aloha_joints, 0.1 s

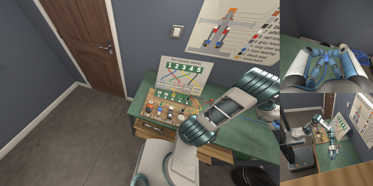R joints 6 33 27 104 46 10 147, 455 -499 173, -12 -81 -58, -89 34 -30, 21, tips 0 -19 156, 17 0 155, 0 21 157, -20 0 157. Torso joints 560. Base. Head 20 52. Camera 11 188 705, 58 21 -79, 33 -94 0
[0.097, 0.568, 0.465, 1.821, 0.800, 0.172, 2.559, 0.13, 0.000, -0.019, 0.156, 0.017, 0.000, 0.155, 0.000, 0.021, 0.157, -0.020, 0.000, 0.157, 0.560, 0.000, 0.000, 0.000, 0.341, 0.909]

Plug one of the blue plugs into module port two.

[0.048, 0.635, 0.239, 2.096, 0.761, 0.148, 2.372, 0.04, 0.000, -0.019, 0.156, 0.017, 0.000, 0.154, 0.000, 0.016, 0.155, -0.014, 0.000, 0.154, 0.560, 0.000, 0.000, 0.000, 0.340, 0.908]
